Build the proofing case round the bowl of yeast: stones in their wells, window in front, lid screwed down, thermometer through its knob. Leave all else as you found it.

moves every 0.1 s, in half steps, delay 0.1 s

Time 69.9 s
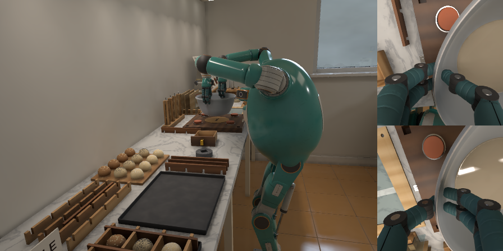C514 R554571723499600500455499411000t500494644i512512646m488511646e628505737 L525570670500600499546501589000t500509645i512494646m488494645e519511595

R501504502
hold
hold
R501508502 L501508502
R500518504 L500518504
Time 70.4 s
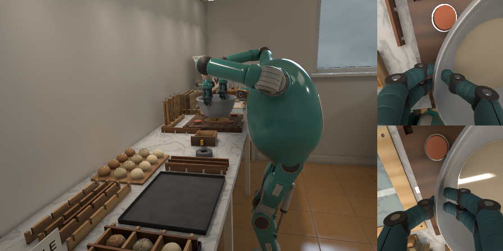C514 R554573724499600500455499411000t500494644i512512646m488511646e628505737 L526573671500600500546500589000t500509645i512494646m488494646e519512596

R498522507 L500524506
R500520506 L500520506
R501518504 L500516504
R501516502 L501514502
R500512500 L500514500
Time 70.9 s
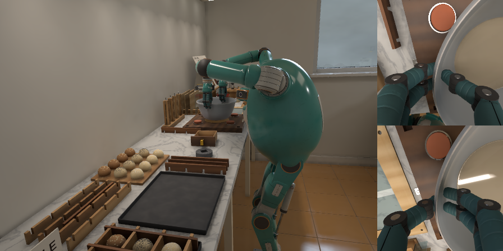C514 R554579725499600500455499411000t500494644i512512646m488511646e628506738 L526578672500600500546500589000t500509645i512494646m488494646e519516597

R500510500 L499512498
R500506500t500511494m500491496
hold
hold
L500498500
